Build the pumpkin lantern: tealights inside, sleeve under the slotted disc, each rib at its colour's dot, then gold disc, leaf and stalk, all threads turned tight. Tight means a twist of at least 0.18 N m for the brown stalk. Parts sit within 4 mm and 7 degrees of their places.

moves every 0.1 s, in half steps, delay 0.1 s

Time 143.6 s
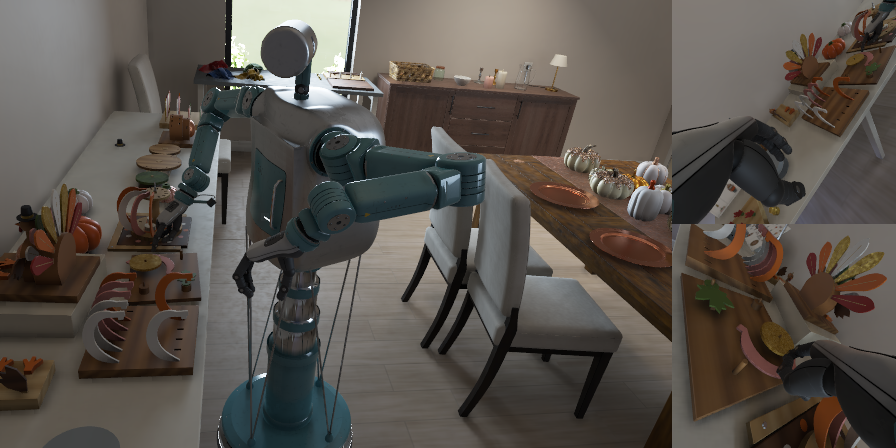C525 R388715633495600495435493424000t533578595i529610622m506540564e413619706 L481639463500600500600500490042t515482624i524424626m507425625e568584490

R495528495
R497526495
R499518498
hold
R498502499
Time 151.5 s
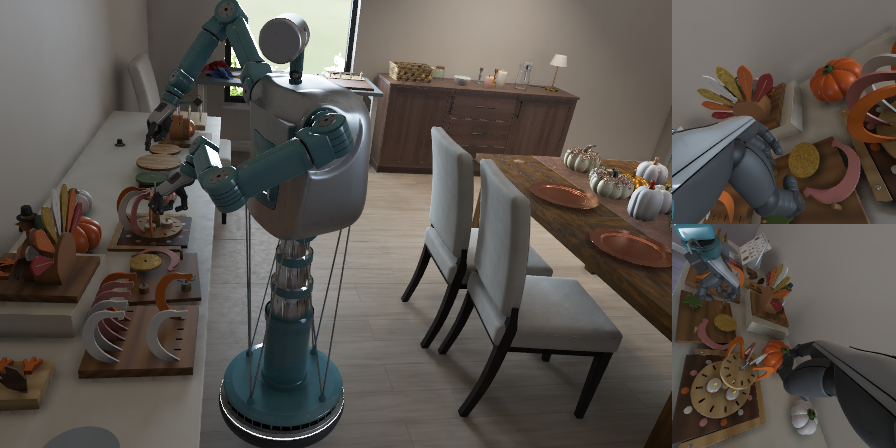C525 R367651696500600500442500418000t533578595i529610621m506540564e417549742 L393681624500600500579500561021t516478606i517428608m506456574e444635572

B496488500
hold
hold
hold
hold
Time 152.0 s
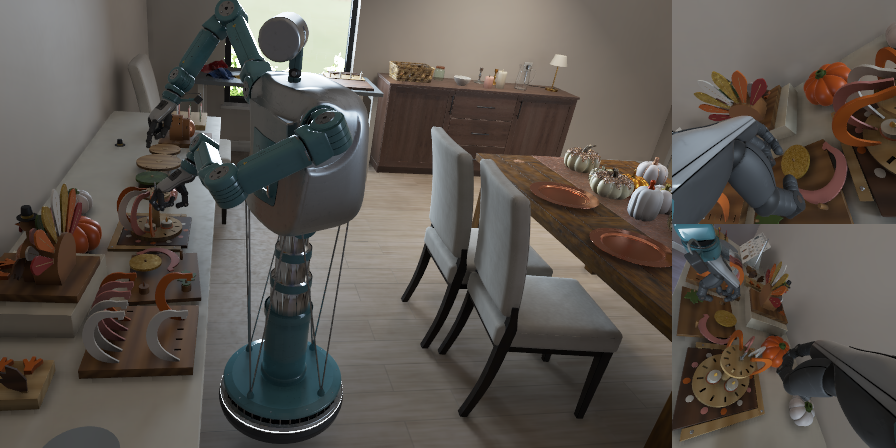C525 R366651698500600500442500418000t533578595i529610621m506540564e416549745 L393681626500600500579500561021t516478606i517428608m506456574e444635575

hold
hold
hold
hold
L499508502
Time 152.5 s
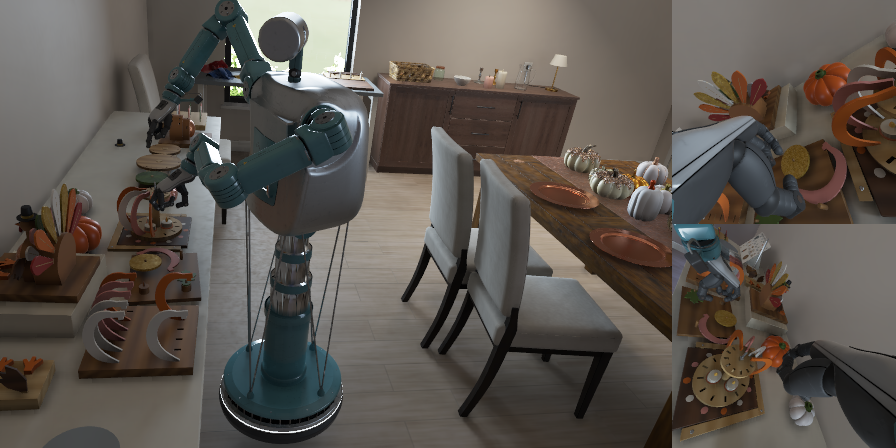C525 R366651698500600500442500418000t533578595i529610621m506540564e416549745 L393681626500600500579500561021t516478606i517428608m506456574e444635575

L501536502
L502568501
L502588501e529550516
L502590501e536560522
L502574501e534552521
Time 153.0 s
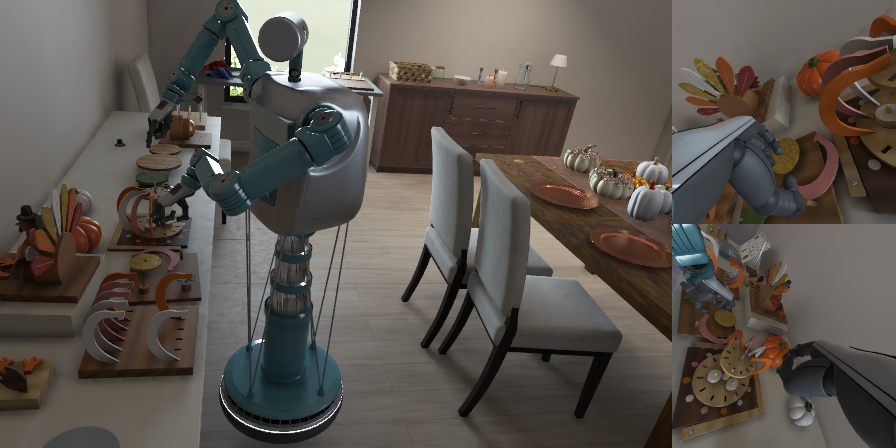C525 R366651698500600500442500418000t533578595i529610621m506540564e416549745 L393698627501600500579499561021t516478606i517428608m506456574e449644578

L500550500e523532514
L500526500
hold
hold
hold
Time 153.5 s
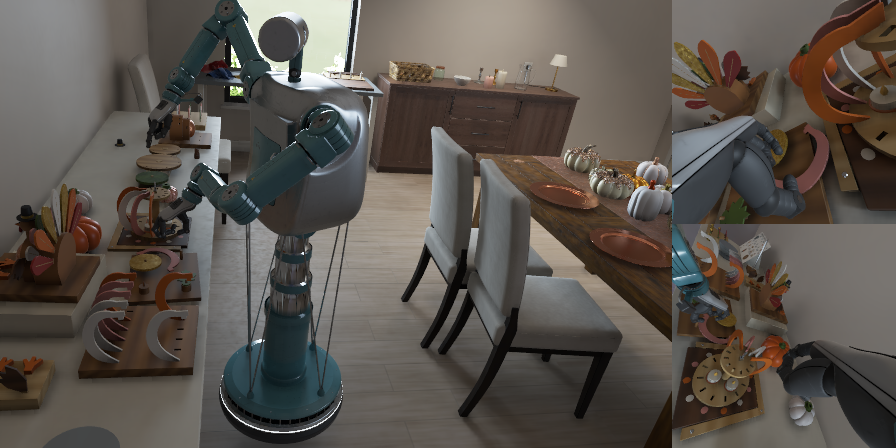C525 R366651698500600500442500418000t533578595i529610621m506540564e416549745 L393705627500600500579500561021t516478606i517428608m506456574e452648580

hold
L501522498e511514507
L501546498500498500500e523528516
L501558498
L500556500499500502500
L500546500
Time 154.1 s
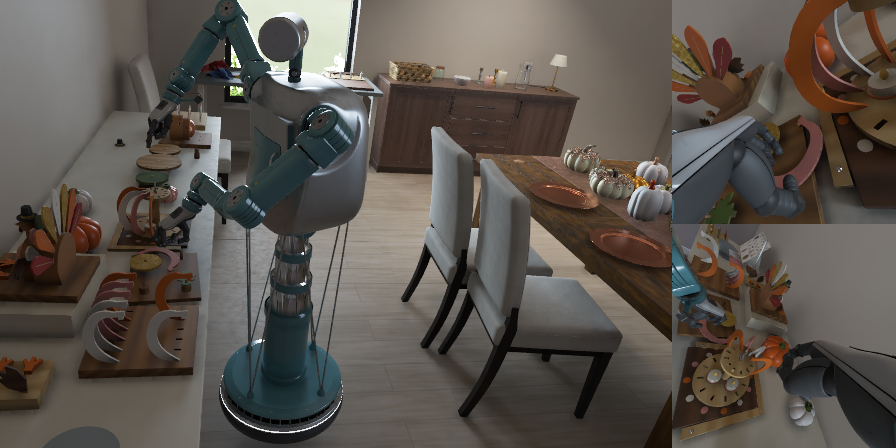C525 R366651698500600500442500418000t533578595i529610621m506540564e416549745 L393715626500600500579500561021t516478606i517428608m506456574e456653584

L502536501
L500528500e515516512
L500524500e517516515
L500516500
hold
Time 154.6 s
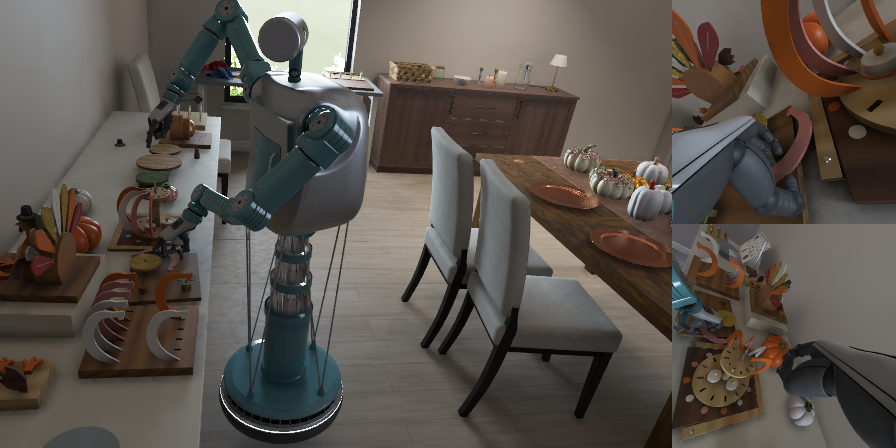C525 R366651698500600500442500418000t533578595i529610621m506540564e416549745 L393723626500600500579500561021t516478606i517428607m506456574e459656587

hold
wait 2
Lt501495501i501504501
hold
Lt501496500i501505500
L502502501i500505500
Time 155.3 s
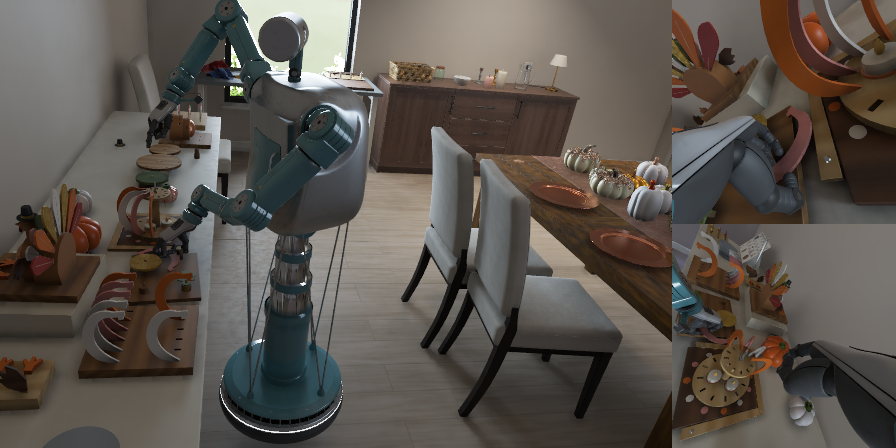C525 R366651698500600500442500418000t533578595i529610621m506540564e416549746 L393722626500600500579500561015t517474607i518431608m506456574e459656587

Li500505500
Lt500498500i500505500
Lt500497500i500505500
Lt500499500i500500501
Lt500500499i500501499
Lt500498498i501503498m500500497
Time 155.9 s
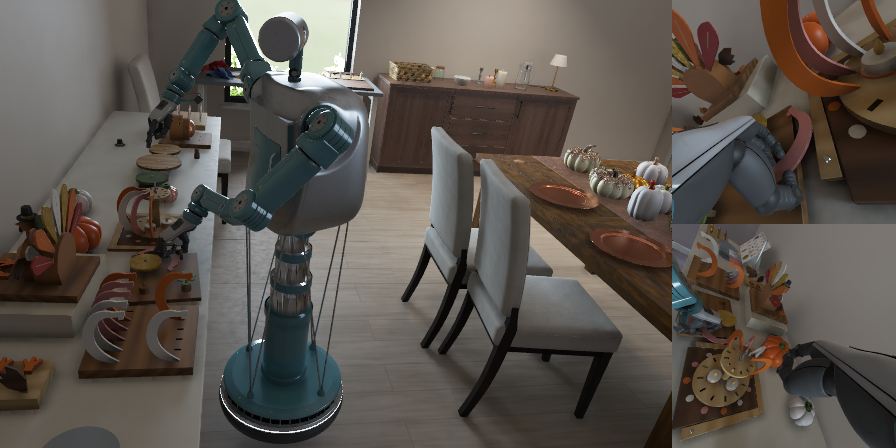C525 R366651698500600500442500418000t533578595i529610621m506540564e416549745 L393722626500600500579500561011t517472606i518436608m506456574e459656587

L500500500t500498499
L500496500t500497499i500504499m500500497
L500490500m500500497
L500484500m500500497
L498480499m500500497
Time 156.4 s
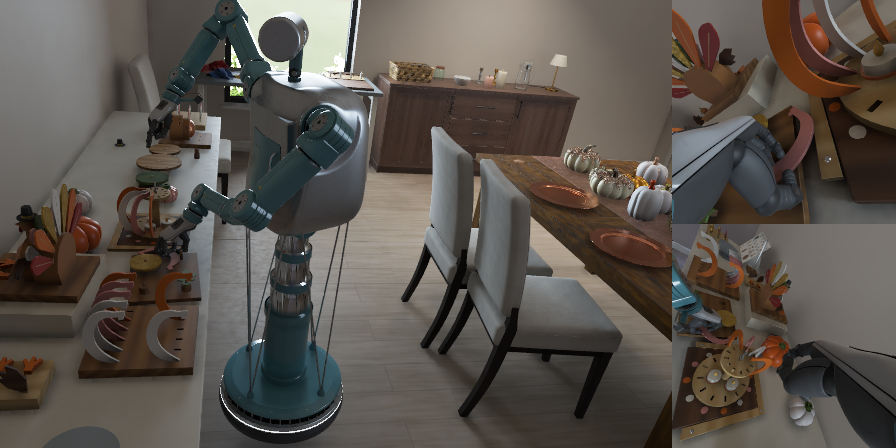C525 R366651698500600500442500418000t533578595i529610621m506540564e416549745 L394721626500600500579500561010t517471606i518436608m506456569e459656586

L498480499
L500478500m500500497
L500476500
L500468500
L500462500
